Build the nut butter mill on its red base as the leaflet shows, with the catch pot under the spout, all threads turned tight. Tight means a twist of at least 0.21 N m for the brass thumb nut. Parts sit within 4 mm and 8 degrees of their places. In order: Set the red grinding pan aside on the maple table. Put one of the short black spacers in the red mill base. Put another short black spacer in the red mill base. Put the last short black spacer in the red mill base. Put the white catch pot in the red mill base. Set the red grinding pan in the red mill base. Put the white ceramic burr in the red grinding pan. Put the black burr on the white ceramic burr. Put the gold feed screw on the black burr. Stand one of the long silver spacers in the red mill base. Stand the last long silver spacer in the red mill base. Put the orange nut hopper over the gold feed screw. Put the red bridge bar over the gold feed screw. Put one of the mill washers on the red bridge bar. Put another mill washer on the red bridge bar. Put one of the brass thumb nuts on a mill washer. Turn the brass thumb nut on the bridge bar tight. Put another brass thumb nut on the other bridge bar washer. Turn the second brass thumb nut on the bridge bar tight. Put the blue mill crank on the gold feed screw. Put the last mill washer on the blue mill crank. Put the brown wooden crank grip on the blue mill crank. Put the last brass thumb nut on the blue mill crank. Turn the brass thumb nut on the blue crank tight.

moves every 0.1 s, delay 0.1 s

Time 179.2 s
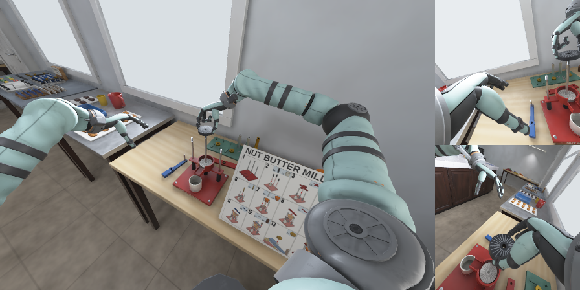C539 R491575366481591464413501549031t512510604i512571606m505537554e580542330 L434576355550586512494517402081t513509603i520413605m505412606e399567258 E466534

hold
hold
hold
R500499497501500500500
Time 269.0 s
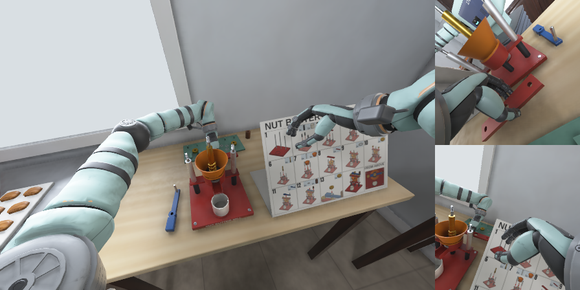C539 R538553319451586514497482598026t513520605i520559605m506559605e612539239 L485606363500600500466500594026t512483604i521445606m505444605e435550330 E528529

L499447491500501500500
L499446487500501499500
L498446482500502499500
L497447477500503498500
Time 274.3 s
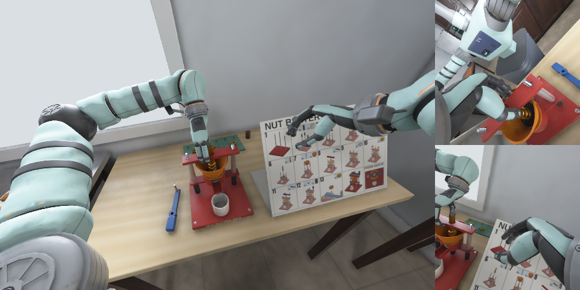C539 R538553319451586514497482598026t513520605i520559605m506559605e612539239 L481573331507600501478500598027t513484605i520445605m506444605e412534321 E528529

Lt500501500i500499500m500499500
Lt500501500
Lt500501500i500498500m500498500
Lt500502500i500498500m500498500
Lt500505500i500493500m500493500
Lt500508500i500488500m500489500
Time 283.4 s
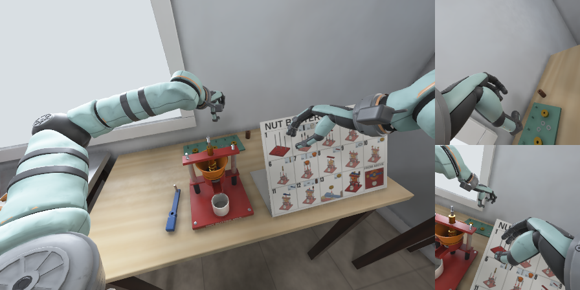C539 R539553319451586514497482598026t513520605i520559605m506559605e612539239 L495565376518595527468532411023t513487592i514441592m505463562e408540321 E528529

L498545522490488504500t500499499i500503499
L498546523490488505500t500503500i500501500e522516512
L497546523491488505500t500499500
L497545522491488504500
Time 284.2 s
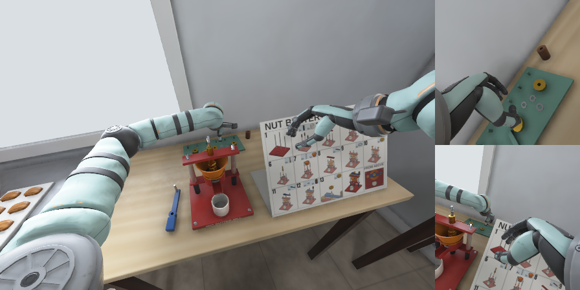C539 R538554319451586514497482598026t513520605i520559605m506559605e612539239 L493604394501600502498502400016t514481591i514442591m505463562e426554329 E528529

L499517503499498500500t500499500
L499507500
L500501499
hold
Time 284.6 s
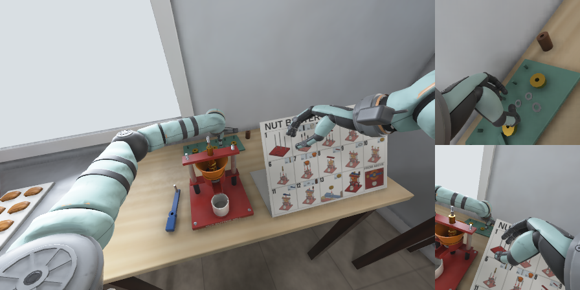C539 R538553319451586514497482598026t513520605i520559605m506559605e612539239 L492612396500600500502500400015t514480590i514441591m505463562e431559329 E528529

hold
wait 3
L500497499
hold
hold
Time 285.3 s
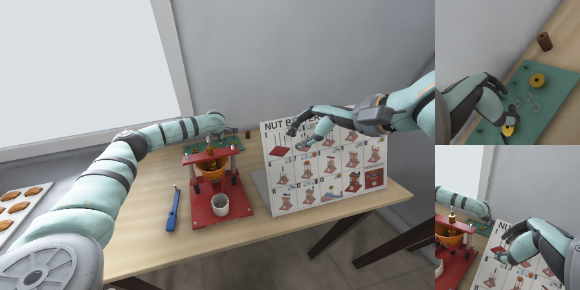C539 R538554319451586514497482598026t513520605i520559605m506559605e612539239 L492611396500600500502500400015t514480590i514441591m505463562e431559329 E528529

hold
L499507499500499501500
L498515500
L498517500
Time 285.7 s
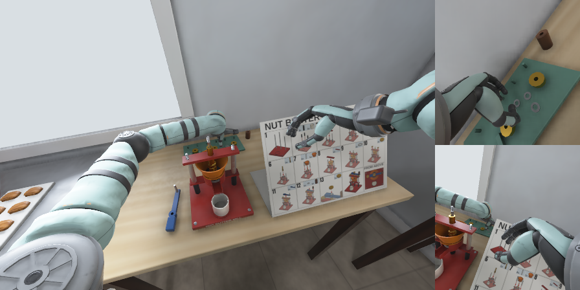C539 R538554319451586514497482598026t513520605i520559605m506559605e612539239 L492614396500600500503500400015t514480590i514441591m505463562e431559329 E528529

L499514499
L500507499
hold
hold
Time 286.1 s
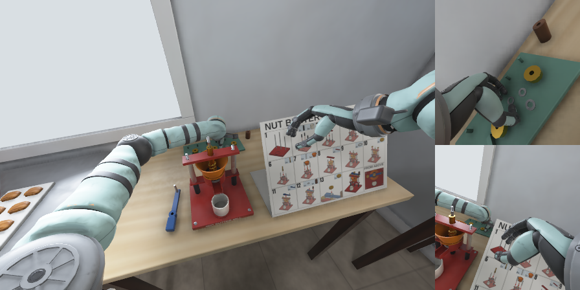C539 R538554319451586514497482598026t513520605i520559605m506559605e612539239 L492619397500600500503500400015t514480590i514441591m505463562e432562329 E528529

hold
Lt500497500i500502501
Lt500495500i500504501
hold
Li500504501
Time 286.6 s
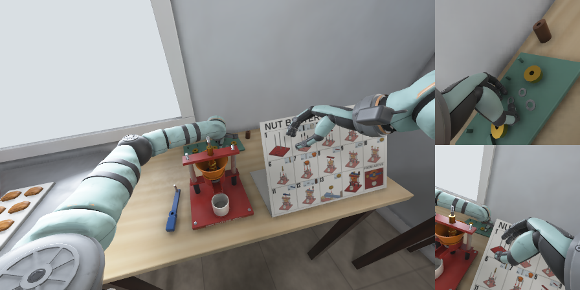C539 R539554319451586514497482598026t513520605i520559605m506559605e612539239 L492619397500600500503500400011t514477590i514443591m505463562e432563329 E528529

Li500504501
Lt500499500i500504501
Lt500498500i500504501
Lt501497500i501504501
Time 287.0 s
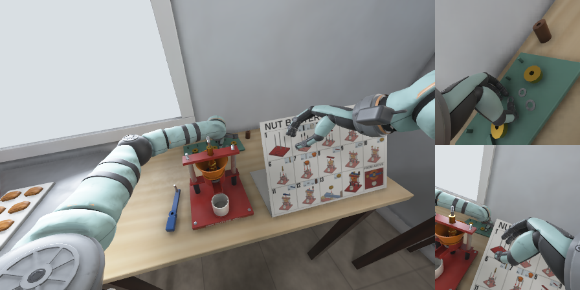C539 R538554319451586514497482598026t513520605i520559605m506559605e612539239 L492619397500600500503500400007t514475590i515447591m505463562e432563329 E528529

Li501504500
Lt500497500i500504501
Lt500501500i500501500
Lt500499499i500503499m500500499
Lt501498498m500500497
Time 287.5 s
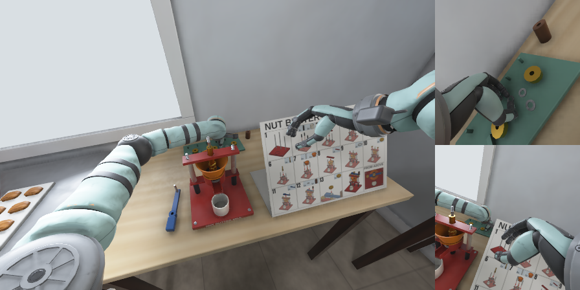C539 R539554319451586514497482598026t513520605i520559605m506559605e612539239 L492619397500600500503500400004t514473591i515450591m505463562e432562329 E528529

L499498498t501496499i501504499
L499495498t501496499m500500497
L500492498m500500497
L500490498
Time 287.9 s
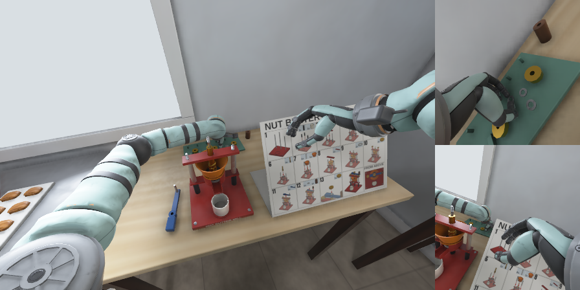C539 R538554319451586514497482598026t513520605i520559605m506559605e612539239 L492618396500600500503500400004t515473591i516451592m505463558e432562329 E528529

L500490498
L500490499i500504498m500500498
L500492499
hold
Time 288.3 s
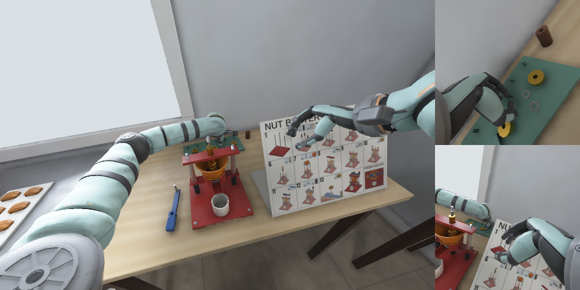C539 R538553319451586514497482598026t513520605i520559605m506559605e612539239 L492614396500600500503500400004t515474591i515451592m505463556e431561329 E528529

hold
hold
L498492493500503500500t500497499i501503499e496494500
L496485487500507500500
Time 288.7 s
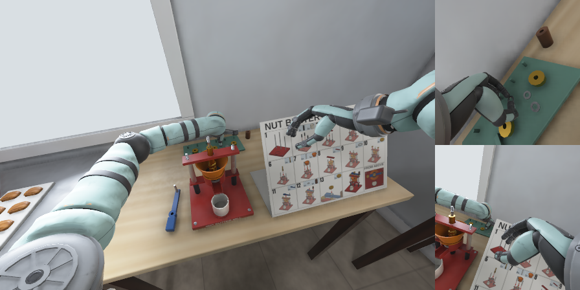C539 R538554319451586514497482598026t513520605i520559605m506559605e612539239 L492614396500600500502500400004t515474591i515451592m505463555e431560329 E528529

L493477481500511500500i500502499m500500501
L491471476500514500500
L491466472500516500500t500497498i500503498
L490464470499517500500t500496498i501504498
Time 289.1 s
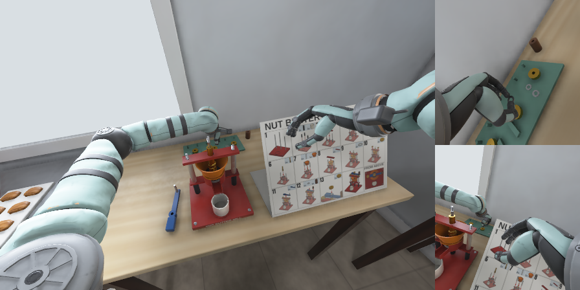C539 R538553319451586514497482598026t513520605i520559605m506559605e612539239 L489604387499600501484501401004t515473591i515451592m505463556e421554327 E528529

L490463469499518500500
L490464468499518500500t500495498i501505498m500500499
L489464468499518500500
L489463468499518500500
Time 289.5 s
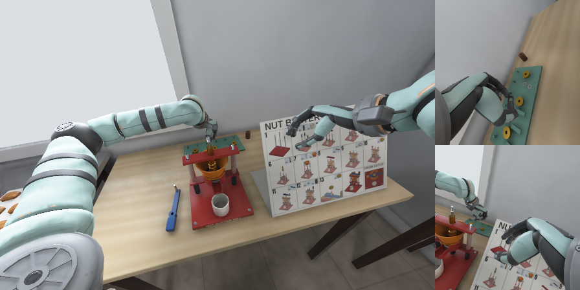C539 R539554319451586514497482598026t513520605i520559605m506559605e612539239 L483587373499600501456500410004t514474591i515451592m505463555e405543319 E528529

L490463468499518500500m500499499
L490464467499518500500
L489465467499518500500
L489466467500518500500
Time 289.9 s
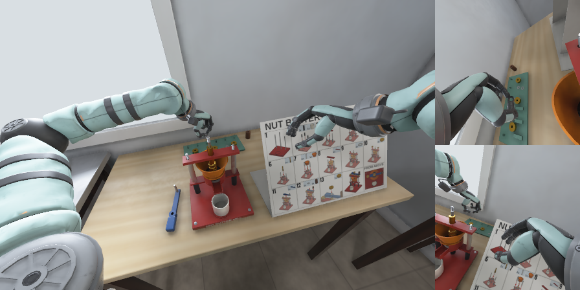C539 R539554319451586514497482598026t513520605i520559605m506559605e612539239 L479574361500600501436500423004t514474591i515451592m505462554e398537313 E528529

L489469466499518500500
L488474464499519500500
L488483462499519500500
L487493461499518500500
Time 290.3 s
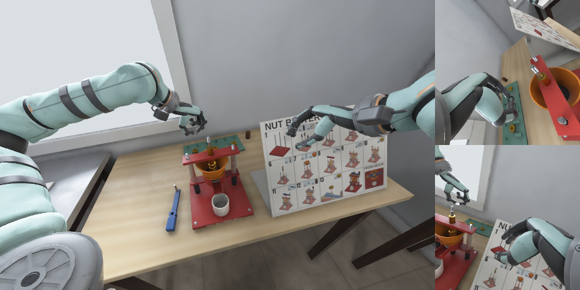C539 R539554319451586514497482598026t513520605i520559605m506559605e612539239 L474562346500600501418500443004t514474591i515451592m505462554e390530303 E528529

L488502463499516500500
L490508467499513499500
L494511479499509499500
L497512491
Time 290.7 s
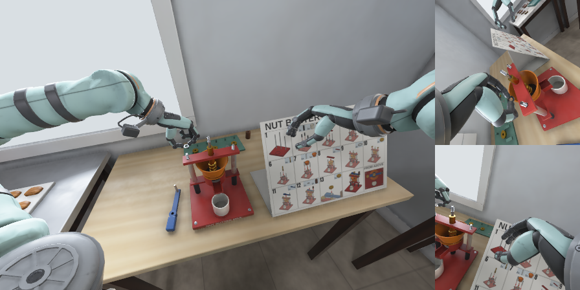C539 R539554319451586514497482598026t513520605i520559605m506559605e612539240 L469565332500600501408501462004t514474591i515451592m505462554e383525290 E528529

L499508497
hold
hold
L500498498
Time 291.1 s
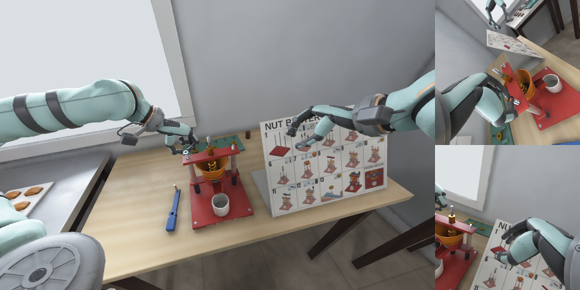C539 R539554319451586514497482598026t513520605i520559605m506559605e612539239 L469568331501600500407501464004t514474591i515451592m505462554e382524288 E528529

hold
hold
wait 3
L501499499
hold
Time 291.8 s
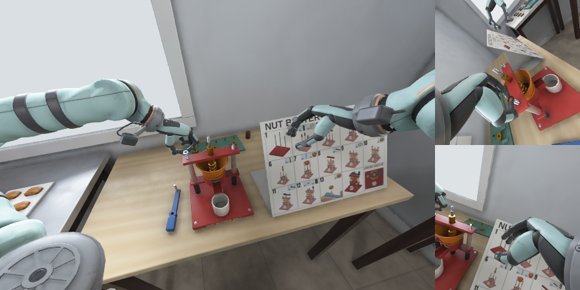C539 R539554319451586514497482598026t513520605i520559605m506559605e612539239 L469568331501600500407501464004t514474591i515451592m505462554e382524288 E528529

hold
hold
L500500499500500501500
L500502499
L500502499
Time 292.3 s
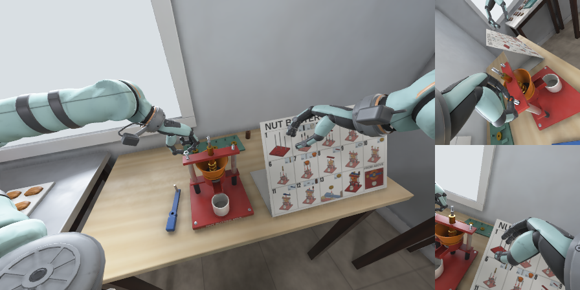C539 R539554319451586514497482598026t513520605i520559605m506559605e612539239 L469568331500600500407500464004t514474591i515451592m505462554e383524289 E528529

L500501499
hold
hold
L500499498
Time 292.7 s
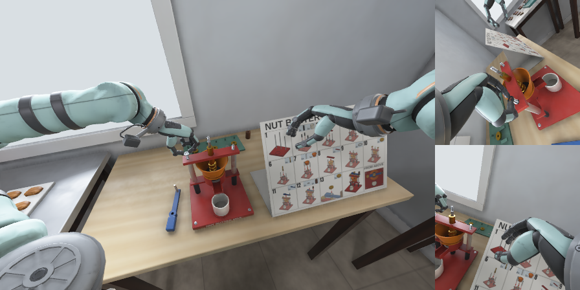C539 R539554319451586514497482598026t513520605i520559605m506559605e612539239 L469569331500600500407500464004t514474591i515451592m505462554e383524289 E528529

hold
L501499498
L501499499
hold
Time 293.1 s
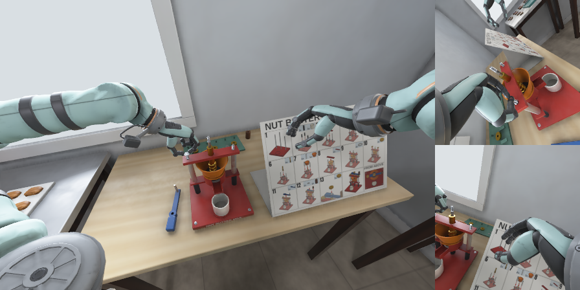C539 R539554319451586514497482598026t513520605i520559605m506559605e612539239 L469570331500600500407500464004t514474591i515451592m505462554e383524289 E528529

L500499499
L499499499
hold
L500499498
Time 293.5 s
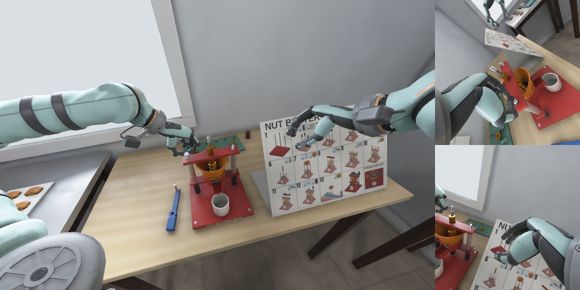C539 R539554319451586514497482598026t513520605i520559605m506559605e612539239 L469570331500600500407500464004t514474591i515451592m505462554e383524289 E528529

hold
L501499499
L501499499
L500500499
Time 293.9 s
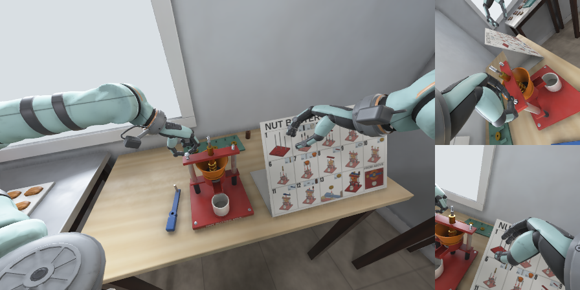C539 R539554319451586514497482598026t513520605i520559605m506559605e612539239 L469570331500600500407500464004t514474591i515451592m505462554e383524289 E528529

hold
hold
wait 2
L500502498
L500506498
